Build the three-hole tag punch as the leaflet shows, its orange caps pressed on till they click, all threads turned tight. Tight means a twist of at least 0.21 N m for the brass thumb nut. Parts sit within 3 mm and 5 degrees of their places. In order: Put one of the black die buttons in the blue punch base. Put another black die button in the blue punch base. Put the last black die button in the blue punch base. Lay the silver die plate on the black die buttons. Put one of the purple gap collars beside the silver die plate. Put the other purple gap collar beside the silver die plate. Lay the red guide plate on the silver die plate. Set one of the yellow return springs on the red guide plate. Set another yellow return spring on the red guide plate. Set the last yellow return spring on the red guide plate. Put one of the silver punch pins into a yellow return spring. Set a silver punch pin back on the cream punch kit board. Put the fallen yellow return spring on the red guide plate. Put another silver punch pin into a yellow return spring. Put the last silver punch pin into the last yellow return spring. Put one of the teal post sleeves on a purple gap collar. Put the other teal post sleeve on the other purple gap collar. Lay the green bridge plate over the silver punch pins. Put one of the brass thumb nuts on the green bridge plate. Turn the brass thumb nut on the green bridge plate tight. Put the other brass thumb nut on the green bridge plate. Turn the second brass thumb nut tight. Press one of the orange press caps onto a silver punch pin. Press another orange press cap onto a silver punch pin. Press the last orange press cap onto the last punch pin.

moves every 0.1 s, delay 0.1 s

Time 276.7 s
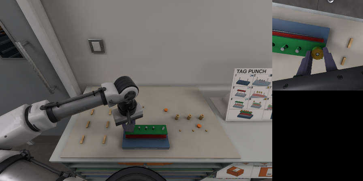C542 R495619318499600500402499481027e417568273 E500542

R500500500500553499500
R500500500500554499500e498521504
R500500500500554499500e499506500
R499500500500553499500e498499496
R499500500500553499500e499504498
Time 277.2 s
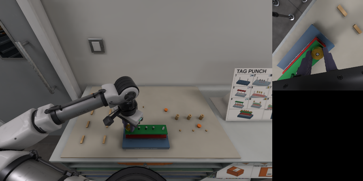C542 R495619318499600500430499571027e417574275 E500542

R499500500500554499500e499500497
R499500500500554499500e499499497
R499500500500553499500
R499500500500553499500e500500498
R499500500500554499500e500496497
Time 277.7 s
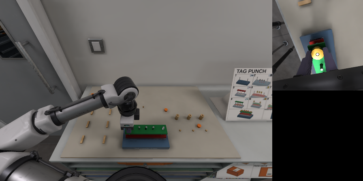C542 R495619318500600501521500598027e417575275 E500542

R499500501500554499500e500501499
R499500501500553499500e499500498
R499500501500553499500e500502500
R499500501501554499500e500499498
R499500501501554499500e501496498
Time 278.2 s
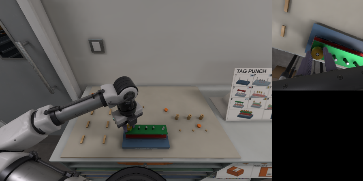C542 R495619318500600500593500536027e416575275 E500542

R500500501501553499500
R500500501501553499500e500500499
R500500501500554499500e500496499
R500500501500550499511
R500500501500533499500
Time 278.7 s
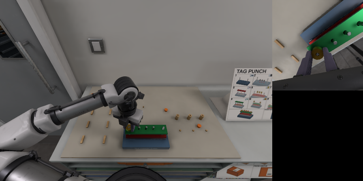C542 R495619318499600500583500444027e417576276 E500542

R500500501500515499500
R501500500500505499500
hold
R500500500
hold
hold
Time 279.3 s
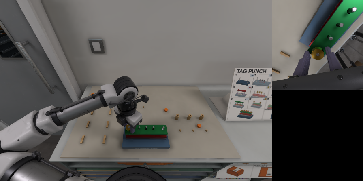C542 R495619318500600500574500433038e417578276 E500542

hold
R500500500500478500500e499490496
R500500500500456500500e499482493
R500500499500447500500
R500500499500446500500e500480492
R500500500499446500500
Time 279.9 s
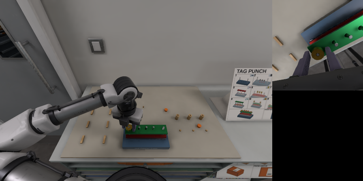C542 R495619318500600500599500487038e416570273 E500542

R500500500499446500500e503477494
R500500500500446500500
R499500500500446501500e504476493
R500500500500447501500
R500500500499447500500e505476494
